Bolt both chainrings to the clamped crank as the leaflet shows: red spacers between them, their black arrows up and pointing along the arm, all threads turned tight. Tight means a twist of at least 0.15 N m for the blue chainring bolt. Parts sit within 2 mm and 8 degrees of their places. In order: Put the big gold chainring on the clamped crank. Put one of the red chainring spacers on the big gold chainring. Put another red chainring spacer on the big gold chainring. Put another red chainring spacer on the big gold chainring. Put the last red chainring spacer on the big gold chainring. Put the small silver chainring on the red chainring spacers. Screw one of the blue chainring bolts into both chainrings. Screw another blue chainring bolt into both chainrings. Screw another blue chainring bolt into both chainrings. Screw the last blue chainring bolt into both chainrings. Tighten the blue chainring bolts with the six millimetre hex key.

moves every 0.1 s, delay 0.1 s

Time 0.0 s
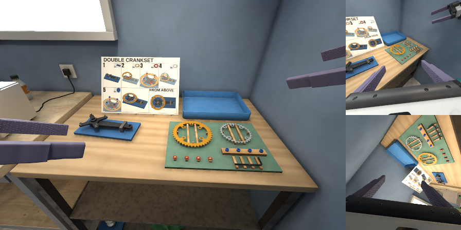C534 R581528339468549581420531449128e544474244 L455552306569552551569474432128e372576242 E509534

hold
R500497500 L500497500
R500491500e500491500 L500491500e500491500
R500483500e500482500 L500483500e500483499
R500477500e500479500 L500477500e500477501
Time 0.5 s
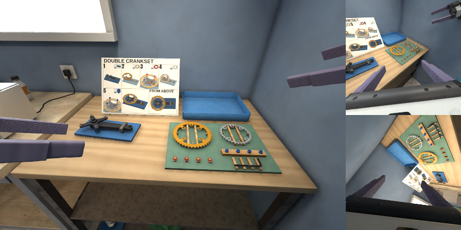C534 R581528339468549581420531449128e544475243 L455552306569552551569474432128e372576242 E509534

R500475500e499479499 L500476500e498476502
R500477500e500480499 L500477500e499477501
R500481500e500480500 L500480500e500480500
R500482500e500480500 L500481500e501482500
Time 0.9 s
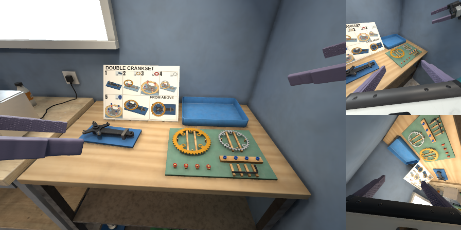C534 R581527339468549581420531449128e544475243 L455550306569552551569474432128e371575243 E509534

R500485500e501480501 L500485500e502485498
R500491500e501486502 L500492500e503492496
R500498500
hold
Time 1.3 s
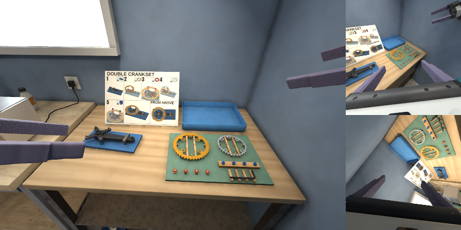C534 R581529339468549581420531449128e544474244 L455553306569552551569474432128e372576242 E509534

hold
hold
hold
R500498501
R501495503501500499500
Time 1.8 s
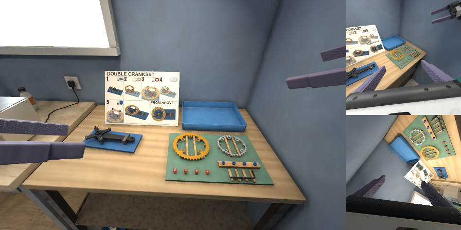C534 R581529339468549581420531449128e544474244 L455552306569552551569474432128e372576242 E509534

R501489506503499498500
R501481510504498496500
R501474514506497495500
R500467517507497494500e505498497
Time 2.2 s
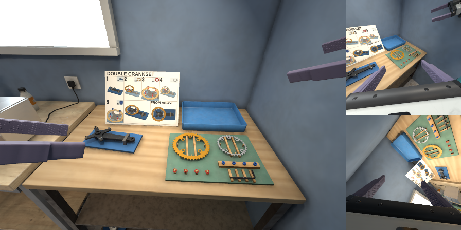C534 R582525341468548582421534449128e544474244 L455552306569552551569474432128e372576242 E509534

R500459519509497493500e505497496
R498451519511496491500e504498497
R496445520512496490500e504498498
R493439519513496490500e505498498
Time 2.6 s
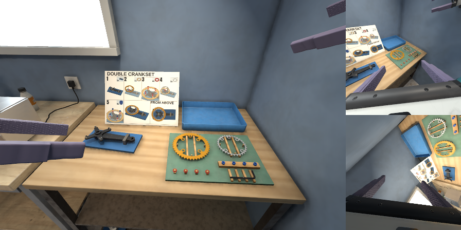C534 R581506350468540586430551450128e546473243 L455552306569552551569474432128e372576242 E509534

R489433517515495489500e506498497
R485427513516495488500e506498497
R482423509517495488500e506498497
R478421504518495487500e506498497
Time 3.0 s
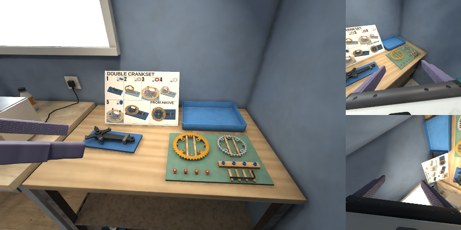C534 R577480357468529590442569457128e549472242 L455552306569552551569474432128e372576242 E509534

R474420498519495487500e506498497
R470419491519494488500e506498496
R467420484520494488500e507497496
R465423478520495488500e506498496
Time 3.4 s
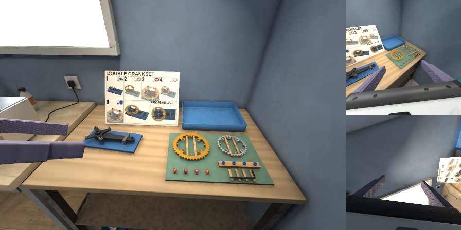C534 R565441357463509592463590476128e552471241 L455552306569552551569474432128e372576242 E509534

R462428472519495488500e506498496
R461433467519495489500e506498496
R461439464518495489500e506499496
R462446461517495490500e505498496
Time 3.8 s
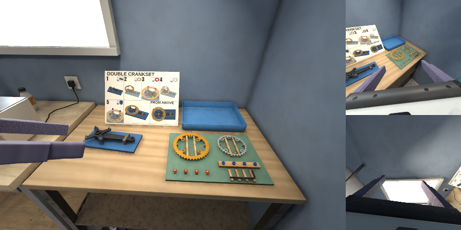C534 R548409345456491589482598501128e555471240 L455552306569552551569474432128e372576242 E509534

R463453460517495491500e504498496
R465461461515496492500
R468468463513497492500
R472473465512497493500
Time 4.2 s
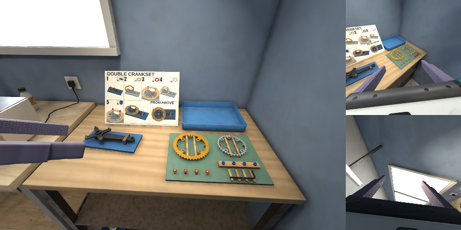C534 R532388328448477582496597524128e557470239 L455552306569552551569474432128e372576242 E509534

R476479469511497495500
R479484473509497495500e503500499
R483488479506498496500
R492493488504498498500
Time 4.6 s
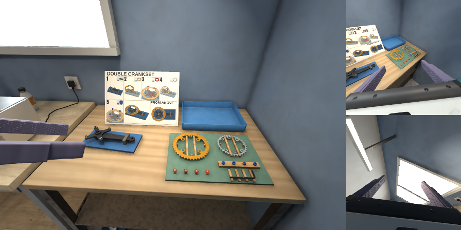C534 R521379315443470577503592538128e558469237 L455552306569552551569474432128e372576242 E509534

R495496493
R497498496501499499500
hold
R501500501500500500500
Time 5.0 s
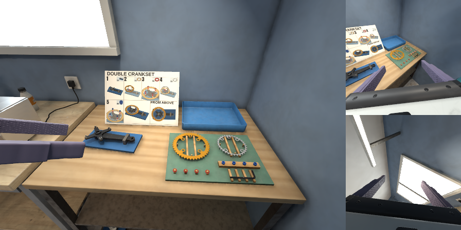C534 R517376309440468574506590544128e560470238 L455552306569552551569474432128e372576242 E509534

hold
hold
hold
B500500496
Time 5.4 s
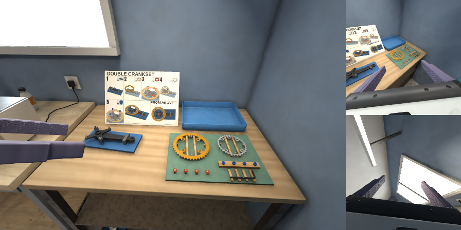C534 R517376309440468574506590544128e560470238 L455552306569552551569474432128e372576242 E509534

B500500484
B500500467
Re496499496 L502500500 B500500451
R502500500 B500500441
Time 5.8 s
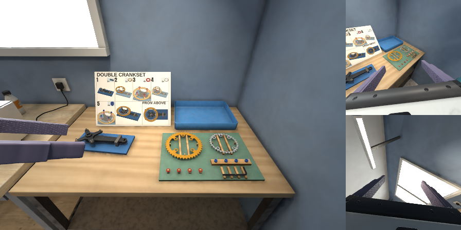C534 R517376310440468574506590544128e559470239 L455552306569552551569474432128e372576239 E509534

B500500436
B500500436
B500500442
B500500453
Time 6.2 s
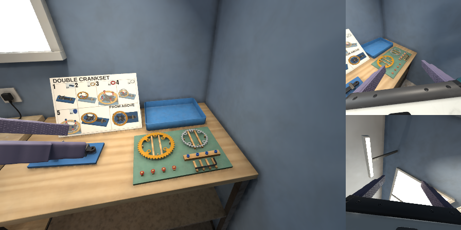C534 R518376309440468574506590544128e558469238 L456552306569552551569474432128e371576239 E509534

B500500467
L499500500 B500500484
R498500500e503501503 L498500500 B506500496
B519500501
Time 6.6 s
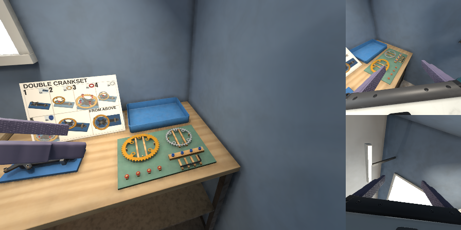C534 R518376309440468574506590544128e559469237 L455552306569552551569474432128e372576242 E509534

B534500501
B546500500
B552500499
B550500499
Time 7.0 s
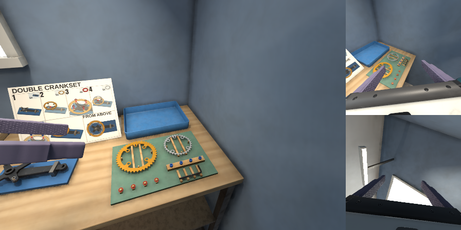C534 R517376310440468574506590543128e559470235 L455552306569552551569474432128e372576239 E509534

B543500500
B531500500
B515500500
B502500507
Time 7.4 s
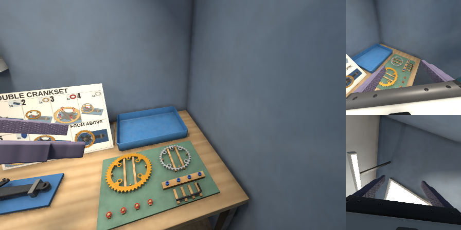C534 R517376310440468574506590543128e559469236 L455552306569552550569474432128e372576240 E509534

B497500523
L499499498 B498500540
R498501503 B500500549
B501500548
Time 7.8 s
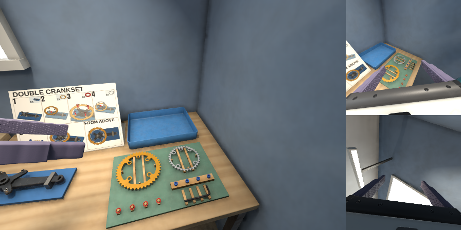C534 R517376309440468574506590544128e560470237 L455552306569552551569474432128e373576245 E509534

B501500537
B501500518
R502500499 L501500500
hold
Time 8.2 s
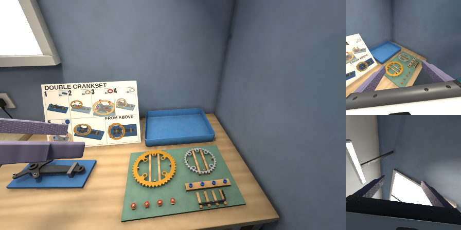C534 R517376309440468574506590544128e560470238 L455552306569551551569474432128e372576242 E509534

hold
hold
hold
hold
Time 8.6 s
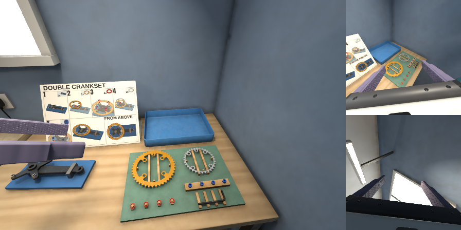C534 R517376309440468574506590544128e560470238 L455552306569552551569474432128e372576242 E509534

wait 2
L500500501
L501500502499500499500
L502500502498500498500e502503504
Re500500500 L502500503497501497500e503505506
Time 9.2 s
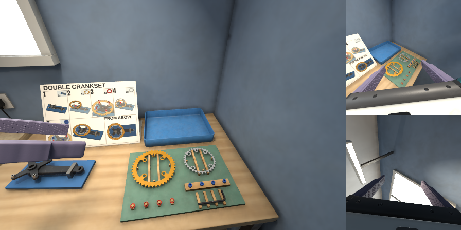C534 R517376309440468574506590544128e560470238 L455552306569552551569474432128e372576242 E509534

L502501504497501496500e503505506
L503502505496501496500e503505507
L504501506496501496500e504505509
L505501506495501496500e505505511
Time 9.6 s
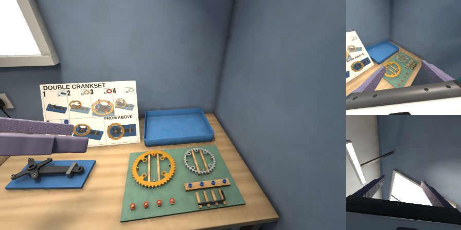C534 R517376309440468574506590544128e560470238 L456552308573550547566466433128e373578245 E509534

L507502507494502495500e505506512
L508503508494502495500e506506512
Re501500501 L509504509494502495500e506506514
L511505509493503495500e507505516
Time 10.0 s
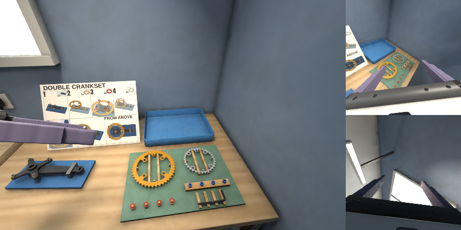C534 R518376309440468574505590544128e558469236 L459554311577549540562456435128e375580250 E509534

L513506510492504496500e508504518
Re500500500 L514506510492504496500e508503519
L516507509492504497500e509503520
L519509509491504498500e510502521
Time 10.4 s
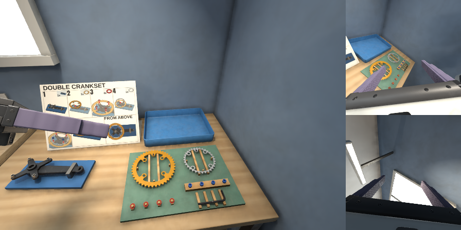C534 R517376309440468573506590544128e559469237 L465556316583548530555444437128e379581258 E509534

Re502500502 L520510509491504499500e510501522
L521510508491504500500e511499522
Re503501503 L523512508491505501500
L523514506491505502500
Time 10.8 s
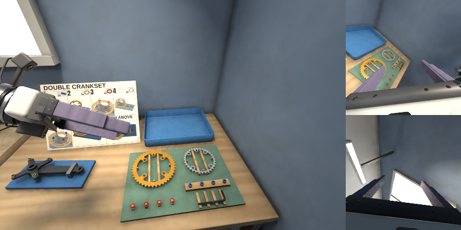C534 R517376309440468574506590544128e558469237 L473560319585549519550436442128e384581268 E509534

L524516506491505504500e511493523
L523517506491504505500e510489523
L522518505492504506500e511488522
L521520504493504508500e511486522
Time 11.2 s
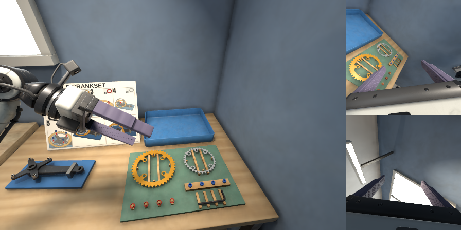C534 R517376309440468574506590544128e559470238 L485567322583556503549430449128e389578279 E509534

L518522505493503510500e511484521
L516523505494502511500e511482520
Re501500501 L512523506495501512500e510481519
L508524507496500513500e510479517
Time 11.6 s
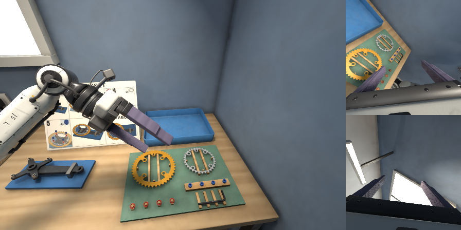C534 R517376309440468574506590544128e558469237 L493577324574567491557432454128e394571289 E509534

L504525508496500513500e509478516
L500524509497499514500e509477514
L496523510498498515500e509477513
L492522512499497515500e508477511
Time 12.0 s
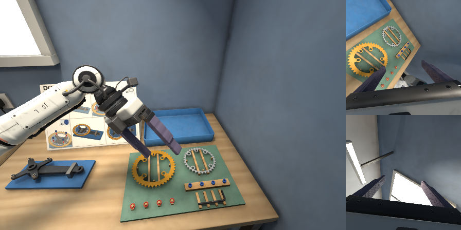C534 R517376310440468574506590544128e559469237 L495588328558580486570442458128e399561297 E509534

L488520514500496514500e507477509
L484518515501496514500e507476508
L481516516501496514500e507477506
L479513517501495514500e507478505
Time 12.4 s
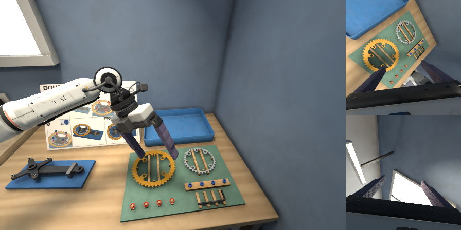C534 R517376309440468574506590544128e559469238 L490597334539591488583459462128e402551301 E509534

L478510517502495513500e506479504
L477507517503495512500e504480502
L476505516503494511500e504481501
L477504515502494510500e504483501
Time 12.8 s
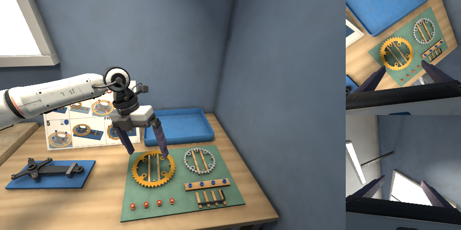C534 R517376309440468574506590544128e559469237 L480602342521597493592478468128e405542303 E509534

L479502514502495509500e504485501
L480500513503496508500e503486500
L482499511503497507500e502488500
L485499509502497506500e502491500
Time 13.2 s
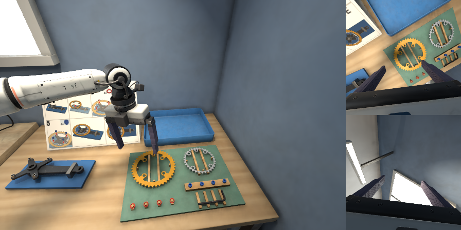C534 R517376309440468574506590544128e559469237 L471603348508600497597492475128e406535303 E509534

L488499507501497505500e502493500
Re503500503 L491499505501498503500e501494500
L495499503
L498500501
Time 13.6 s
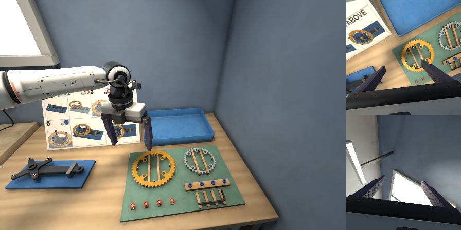C534 R517376309440468574506590544128e559469237 L465603351501600499598499479128e407531303 E509534

L500500500500500501500
hold
L500500500
hold
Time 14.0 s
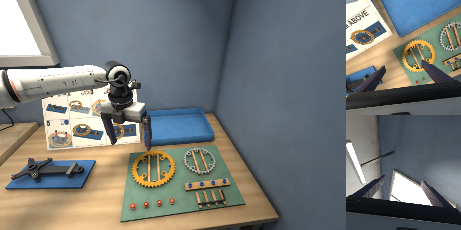C534 R517376309440468574506590544128e560470238 L465603351500600500598500479128e408531303 E509534

E512513
E532535
E550554
E551556
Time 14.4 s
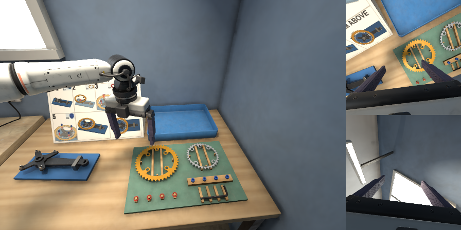C535 R519376309442468575507590543128e560469236 L468602353500600500597500477128e410531306 E511535

E535538
hold
hold
hold
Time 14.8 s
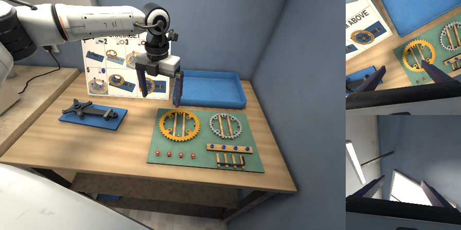C548 R535371306458468585515590541128e560465227 L492598359500600500591500458128e426526324 E522548

hold
hold
hold
L500508500500500500475
L501516499500500500460
